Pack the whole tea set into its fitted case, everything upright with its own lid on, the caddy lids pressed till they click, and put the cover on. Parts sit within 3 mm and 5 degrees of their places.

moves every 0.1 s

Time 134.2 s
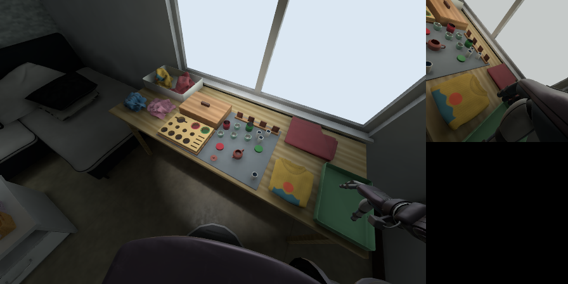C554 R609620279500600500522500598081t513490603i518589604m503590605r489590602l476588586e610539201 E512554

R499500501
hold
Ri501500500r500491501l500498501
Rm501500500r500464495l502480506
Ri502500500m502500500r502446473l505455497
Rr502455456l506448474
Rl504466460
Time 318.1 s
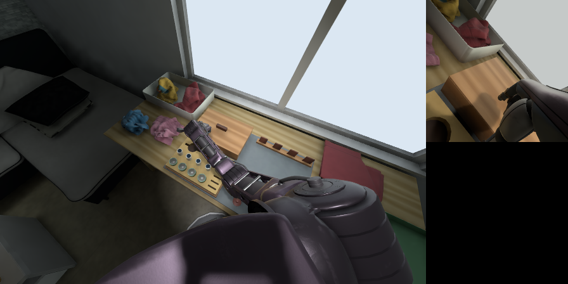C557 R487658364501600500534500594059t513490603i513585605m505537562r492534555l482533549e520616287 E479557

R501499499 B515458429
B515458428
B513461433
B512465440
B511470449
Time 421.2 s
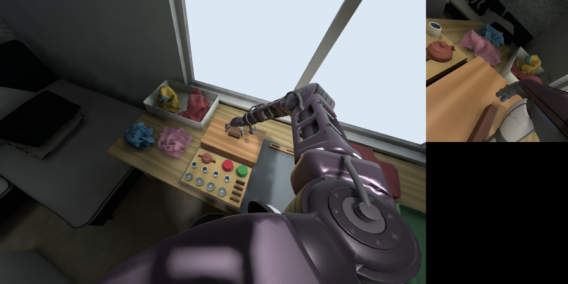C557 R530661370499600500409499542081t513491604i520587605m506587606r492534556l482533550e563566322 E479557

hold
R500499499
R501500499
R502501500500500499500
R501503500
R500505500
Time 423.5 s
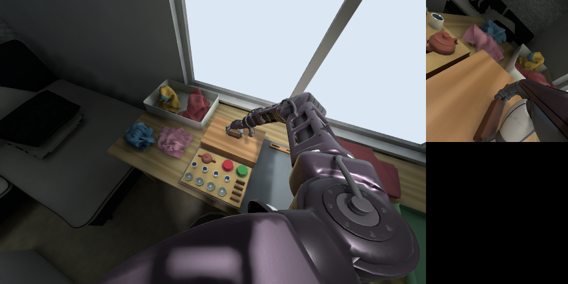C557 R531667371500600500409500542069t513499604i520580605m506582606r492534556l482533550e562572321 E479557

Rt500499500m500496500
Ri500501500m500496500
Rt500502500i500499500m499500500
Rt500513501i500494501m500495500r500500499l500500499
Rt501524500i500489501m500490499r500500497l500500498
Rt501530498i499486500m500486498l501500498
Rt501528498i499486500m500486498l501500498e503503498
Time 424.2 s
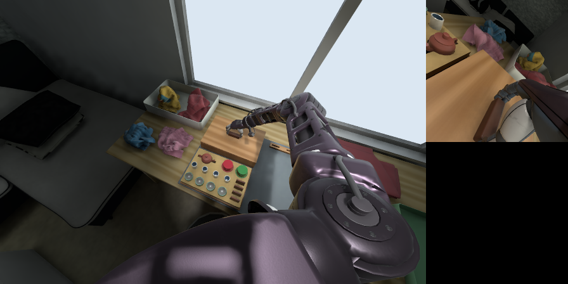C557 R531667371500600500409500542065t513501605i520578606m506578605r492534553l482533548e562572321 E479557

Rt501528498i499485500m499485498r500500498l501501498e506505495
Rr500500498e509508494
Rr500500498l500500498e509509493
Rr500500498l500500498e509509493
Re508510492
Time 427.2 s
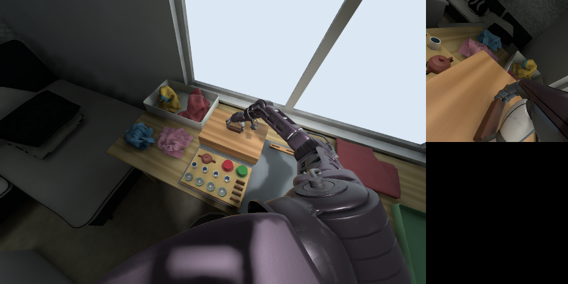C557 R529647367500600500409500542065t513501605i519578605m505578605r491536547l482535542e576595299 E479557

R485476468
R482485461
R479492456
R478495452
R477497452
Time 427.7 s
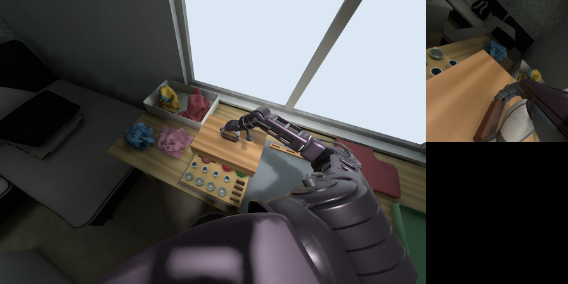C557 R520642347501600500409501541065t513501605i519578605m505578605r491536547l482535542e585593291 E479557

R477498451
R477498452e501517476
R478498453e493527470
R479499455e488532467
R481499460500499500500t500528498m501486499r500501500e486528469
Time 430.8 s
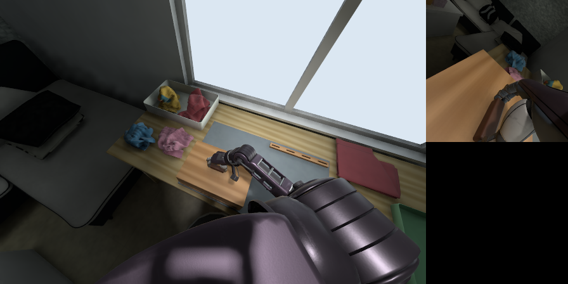C557 R505657316500600500408500540065t513501605i520578605m506578605r491536547l482535542e573616261 E479557

R499504499
R499504499
R499504500
R499504500
R499504499
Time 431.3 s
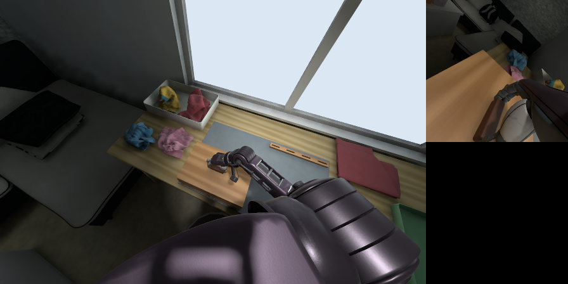C557 R505660316500600500408500540065t513501605i520578605m506578605r491536547l482535542e572617261 E479557

R499504499
R499504499
R499504500
R499504500
hold
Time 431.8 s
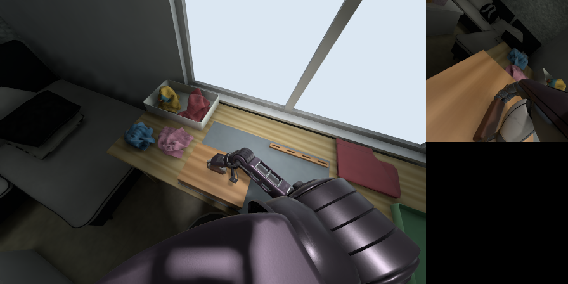C557 R505663316500600500408500540065t513501605i520578605m505578605r491536547l482535542e571617260 E479557

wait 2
R499500499t500517500i499491501m500491500
Rt500503500i500499500m500498500
Rt500498500i500502500m500502500
Rt500496500i500504500m500504500
R499499500t500493500i500507500m500508500r500499501l500499501
R499498500t500492499m500508500r500500503l501498502
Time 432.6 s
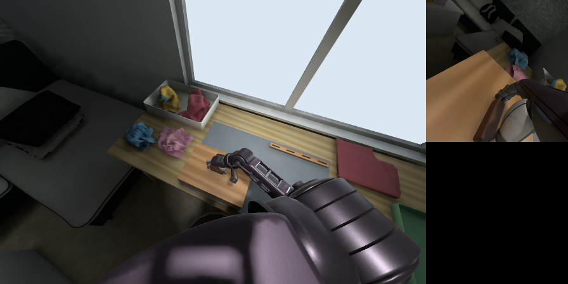C557 R505663316500600500408500540078t513494604i519585606m505584606r492536548l482535543e571617260 E479557

R500495500t500495499i500504499r500499504l500499503
R500490500r500497504l501498504
R500479500r500498504l500499505
R499468500r500499504e507495509
R499463500
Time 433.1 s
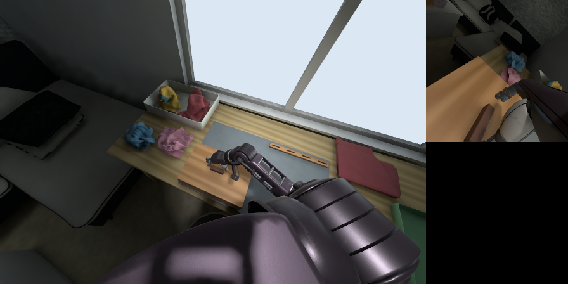C557 R505653316500600500408500540081t513491604i519584606m505588605r492534554l482533549e573616262 E479557

R499464500l500500501
R499473500r500500501l501500501
R499482499
R499491500
hold
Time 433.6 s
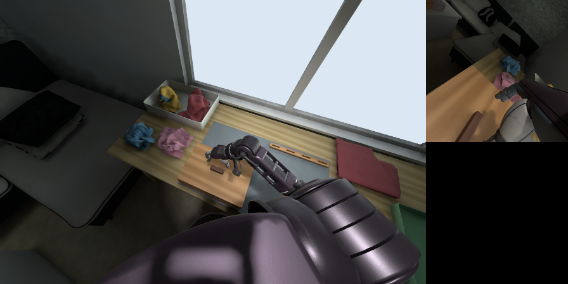C557 R505643316500600500408500540081t513491604i519584606m505588605r492534555l482533550e574615265 E479557

hold
hold
hold
hold
hold
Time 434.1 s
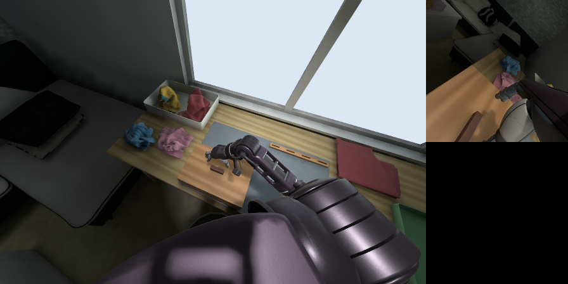C557 R505643316500600500408500540081t513491604i519584606m505588605r492534555l482533550e574615266 E479557

hold
hold
hold
hold
hold
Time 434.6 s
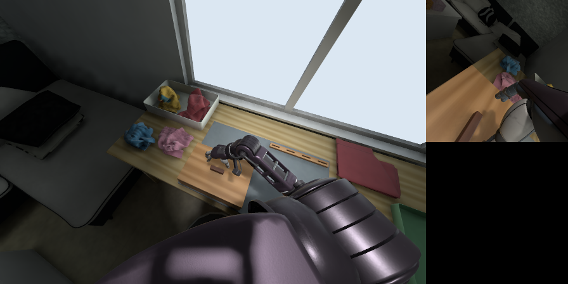C557 R505643316500600500408500540081t513491604i519584606m505588605r492534555l482533550e574615266 E479557

done
